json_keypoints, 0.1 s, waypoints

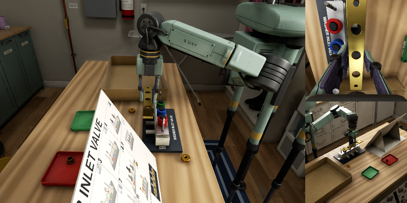R 627 229 1029, 1 1 -100, 100 0 1, 32. Base. Camera 638 844 1383, -4 -85 -52, -100 2 4
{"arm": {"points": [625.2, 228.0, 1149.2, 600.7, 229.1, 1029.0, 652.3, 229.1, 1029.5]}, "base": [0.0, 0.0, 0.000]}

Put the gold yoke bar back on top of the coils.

{"arm": {"points": [575.9, 231.3, 1150.3, 553.8, 231.6, 1030.4, 597.2, 231.6, 1030.2]}, "base": [-0.3, 0.1, 0.000]}
